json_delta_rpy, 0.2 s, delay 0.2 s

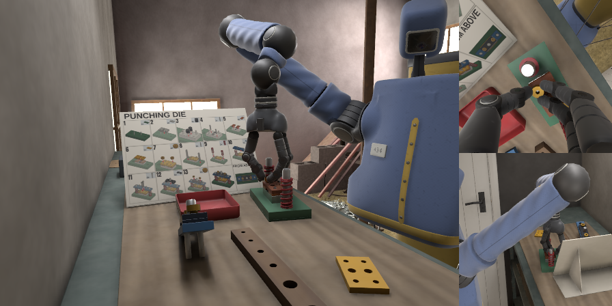R 564 -70 91, -1 1 -100, -60 80 1, 10, tips 0 -17 175, 15 17 177, -15 15 176. Camera 1019 638 281, -43 -89 -15, -90 44 -3

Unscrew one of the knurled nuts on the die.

{"arm": {"position": {"x": 0.1, "y": 0.8, "z": 0.0}, "rotation": {"roll": 0.5, "pitch": -0.1, "yaw": 18.5}, "grip": 0.00, "thumb": {"thumb_x": 0.0, "thumb_y": -4.0, "thumb_z": 3.3}, "index": {"index_x": 0.0, "index_y": 4.0, "index_z": 2.5}, "middle": {"middle_x": 0.0, "middle_y": 3.4, "middle_z": 2.0}}}
